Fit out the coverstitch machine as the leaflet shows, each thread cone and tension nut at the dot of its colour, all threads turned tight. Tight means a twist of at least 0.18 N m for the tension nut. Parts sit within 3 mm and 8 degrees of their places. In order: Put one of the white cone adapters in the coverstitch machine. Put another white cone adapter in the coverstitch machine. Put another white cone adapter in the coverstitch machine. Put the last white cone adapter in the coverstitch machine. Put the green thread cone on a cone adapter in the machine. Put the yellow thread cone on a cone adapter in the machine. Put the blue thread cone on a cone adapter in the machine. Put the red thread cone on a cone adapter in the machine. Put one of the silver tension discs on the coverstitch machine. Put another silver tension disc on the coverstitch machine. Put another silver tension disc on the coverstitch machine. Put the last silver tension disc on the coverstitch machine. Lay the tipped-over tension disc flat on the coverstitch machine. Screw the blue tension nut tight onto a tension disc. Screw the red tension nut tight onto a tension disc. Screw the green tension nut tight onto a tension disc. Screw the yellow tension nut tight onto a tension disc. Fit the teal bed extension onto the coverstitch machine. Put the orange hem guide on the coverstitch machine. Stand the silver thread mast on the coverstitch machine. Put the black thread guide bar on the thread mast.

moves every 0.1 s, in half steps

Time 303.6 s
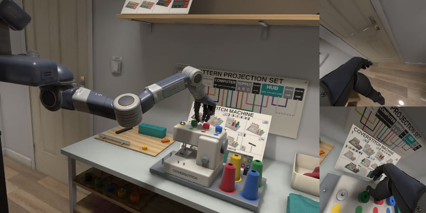C515 R551581512500600501573499568027t519533622i524574625m506575626r490540566l479539560e474558450 L329582616500600500516500401096t515512623i521394624m504394625r487393622l472396602e258550573

R479502475498488500500t493484502
R470502485500490500500t497482502
R469500499502490500500t500487502
R473498510500488500500t503493501
R478498516500488500500t504501500
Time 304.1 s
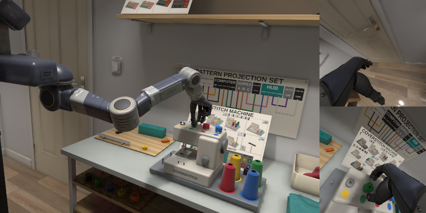C515 R545582508500600500566500575045t510515624i524574625m506575626r490540566l479539560e472560445 L329582616500600500516500401096t515512623i521394624m504394625r487393622l472396602e258550573

R484498519500490500500t504505500
R491498523500490500500t504506500
R496498526500488500500t503507500
R507498524500488500500t503509499
R518498520500490500500t502511499
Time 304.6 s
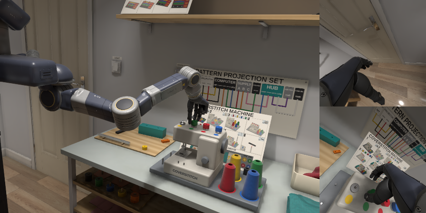C515 R543582514500600500557500582047t516513625i524574625m506575626r490540566l479539560e473560449 L329582616500600500516500401096t515512623i521394624m504394625r487393622l472396602e258550573

R525498510500490500500t499512499
R526498495500488500500t495510499
R522500482500488498500t493506499
R518500475500490498500t492501499
R509500469500490500500t492496500
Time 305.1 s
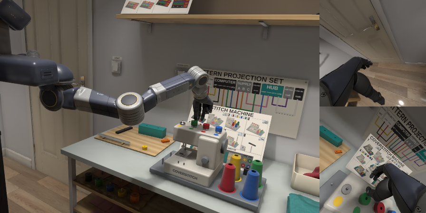C515 R549582515500600500548500588029t518531622i524574625m506575626r490540566l479539560e476557456 L329582616500600500516500401096t515512623i521394624m504394625r487393622l472396602e258550573

R497502467500488500500t493491501
R486502470500490500500t496487502
R476502478500490500500t499484503e493504478
R470500487500488500500t502486502
R470498497500490500500t505489502
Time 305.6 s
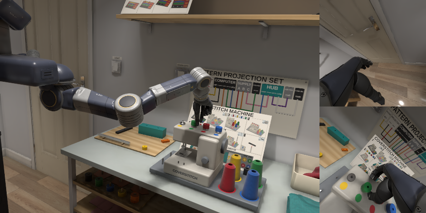C515 R545582509500600500538500593042t509518624i524574625m506575626r490540566l479539560e474558451 L329582616500600500516500401096t515512623i521394624m504394625r487393622l472396602e258550573

R481498502500494500500t506494501
R494498501t504501500
Rt502505499
hold
R496496499t500505500
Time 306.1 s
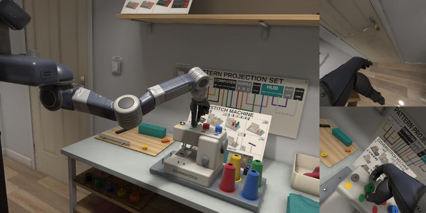C515 R543582510500600500535500594045t515515624i524574625m506575626r490540566l479539560e474559451 L329582616500600500516500401096t515512623i521394624m504394625r487393622l472396602e258550573

R489496506t500505500
R482498515t500506500
R485498521
R492498527t502508499
R504498528
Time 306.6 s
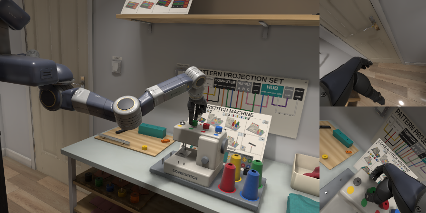C515 R541582513500600500536500593045t516514625i524574625m506575626r490540566l479539560e474560451 L329582616500600500516500401096t515512623i521394624m504394625r487393622l472396602e258550573

R515500524t500510499
R524500513t497510499
R529500500t495508499
R528500486t493504499
R524500477t493499500
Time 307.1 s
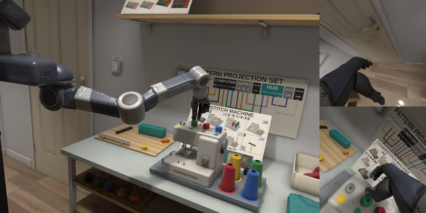C515 R546582517500600500535500594031t519529623i524574625m506575626r490540566l479539560e476557458 L329582616500600500516500401096t515512623i521394624m504394625r487393622l472396602e258550573

R513502468t493494501
R504502464t494491502
R491502465t497487502
R479502473t500485502
R473500484t503486501e492508472
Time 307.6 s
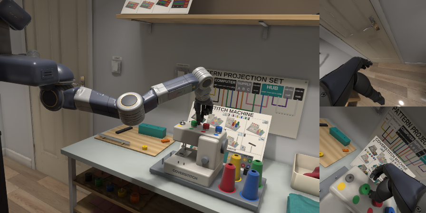C515 R547582510500600500535500594037t508523624i524574625m506575626r490540566l479539560e475558454 L329582616500600500516500401096t515512623i521394624m504394625r487393622l472396602e258550573

R470500497t505490501e490508473
R474498508t505495501
R479498514t504502500
R486500517t503505500
R493498521t501507499
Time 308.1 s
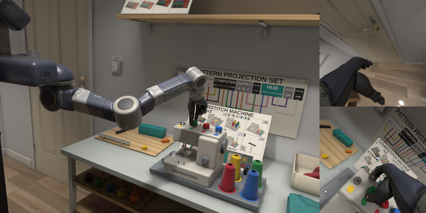C515 R541582512500600500535500594047t515513625i524574625m506575626r490540566l479539560e474560450 L329582616500600500516500401096t515512623i521394624m504394625r487393622l472396602e258550573

R503498523t500507499
R513498523t500509499
R523498515t498510499
R530498503t495511499
R529498488t492508499
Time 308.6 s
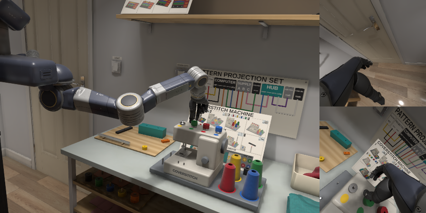C515 R544582517499600500536500593041t523519624i524574625m506575626r490540566l479539560e476558457 L328582616500600500516500401096t515512623i521394624m504394625r487393622l472396602e258550573

R526500477t489503500
R516502467t490497500
R504502464t492492501
R491502465t496488502
R481500473t500486502
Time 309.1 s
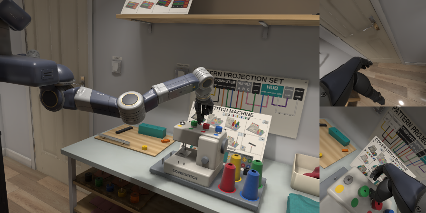C515 R548583511500600500535500594032t508527623i524574625m506575626r490540566l479539560e476557456 L329582616500600500516500401096t515512623i521394624m504394625r487393622l472396602e258550573

R483498484t503488502
Rt505491501
Rt505498500
Rt504502500
Rt503504500
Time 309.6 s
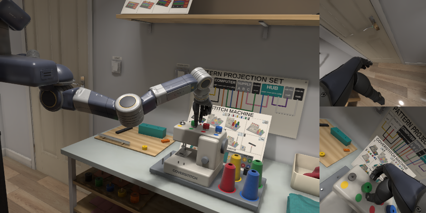C515 R546583509500600500535500594044t513515624i524574625m506575626r490540566l479539560e475558453 L329582616500600500516500401096t515512623i521394624m504394625r487393622l472396602e258550573

Rt502505500
R494498499t502505500
R490498500
R487498501t502505499e494500489
R485498503t504505499
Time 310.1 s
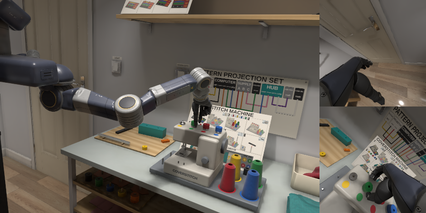C515 R545583509500600500535500593042t512518624i524574625m506575626r490540566l479539560e475558452 L329582616500600500516500401096t515512623i521394624m504394625r487393622l472396602e258550573

R483498502
R484498507t506505500
R486496509
R485496511t505506500
R487498512
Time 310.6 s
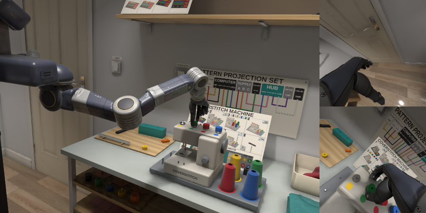C515 R542583510500600500535500594043t516517625i524574625m506575626r490540566l479539560e474560450 L329582616500600500516500401096t515512623i521394624m504394625r487393622l472396602e258550573

R492498510t503508499
R494498511
R495498513t500508499
R497498514
R497498512t498507499
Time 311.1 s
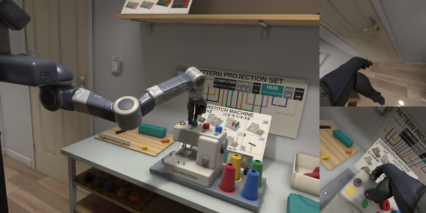C515 R541583513500600500535500593040t519520624i524574625m506575626r490540566l479539560e474560451 L329582616500600500516500401096t515512623i521394624m504394625r487393622l472396602e258550573

R502498511t497506499
R505498507
R507498506t496501500
R507498506t495499500
R509498506t494499500
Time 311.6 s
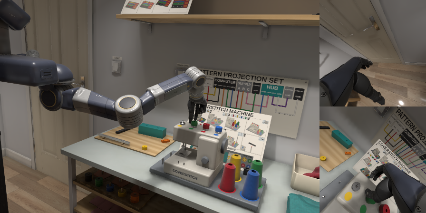C515 R542583516500600500535500594036t519524624i524574625m506575626r490540566l479539560e475559453 L329582616500600500516500401096t515512623i521394624m504394625r487393622l472396602e258550573

R512500503t493498500
R513500497t493498500
R514500493t492497500
R516500491t491496500
R516502491t490495500
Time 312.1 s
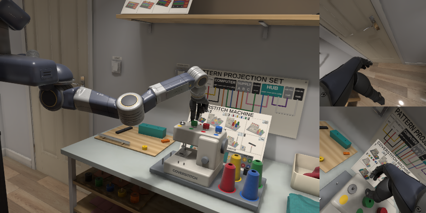C515 R544582518500600500535500594036t519524624i524574625m506575626r490540566l479539560e476558457 L328582616500600500516500401096t515512623i521394624m504394625r487393622l472396602e258550573

R515502487t490494500
R514502483t489493500
R513504480t490491500
R509504479t493488501
R507504479t495487501
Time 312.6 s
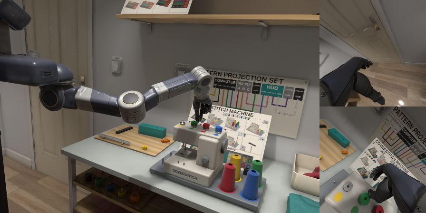C515 R548582516500600500535500594034t509526623i524574625m506575626r490540566l479539560e477557458 L329582616500600500516500401096t515512623i521394624m504394625r487393622l472396602e258550573

R502502480t499486501
R498500483t503488501
R497498485t506492501
R496498489t506497501
R496498489t506502500
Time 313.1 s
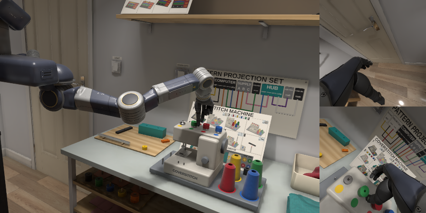C515 R549583512500600500535500594049t510511625i524574625m506575626r490540566l479539560e476557457 L329582616500600500516500401096t515512623i521394624m504394625r487393622l472396602e258550573

Rt505506500
Rt504507499
Rt504507499
Rt504507499
R496496499t504507500
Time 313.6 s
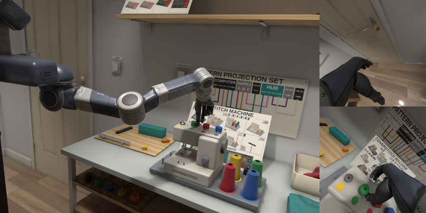C515 R549583511500600500535500594044t514515624i524574625m506575626r490540566l479539560e476557457 L329582616500600500516500401096t515512623i521394624m504394625r487393622l472396602e258550573

R494496489t504507500
R489496477t503506500i500496500m500495499e491498475
R472494479t501511500i500488500m500487499e487508464
R458494487t500511500e482518459
R466496495t500499500m500492500
